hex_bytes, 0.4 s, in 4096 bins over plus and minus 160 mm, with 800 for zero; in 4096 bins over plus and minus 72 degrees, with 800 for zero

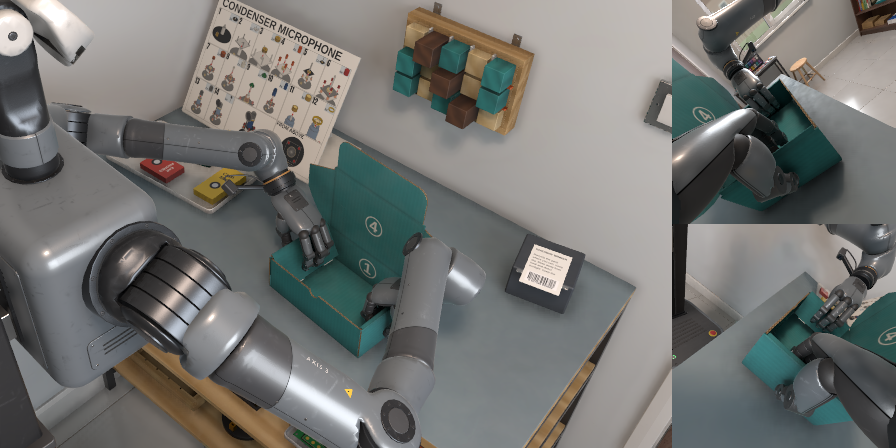R 159 1031 865, 0 100 -1, -78 1 62, 3, tips 17 41 121, 25 62 122, 6 60 124, -14 62 121. L 1 1011 1021, 10 99 -10, -71 15 69, 31, tips 17 -24 123, 26 -71 124, 6 -72 124, -15 -70 120. Camera 1059, 5 67 74, 100 -7 0

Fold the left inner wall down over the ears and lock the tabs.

8007FF7FF800800800FFF8008008008008008008008008007FF7D17F68048378537768077FDE848087AE7ED7FB8497F18008307F280280C801
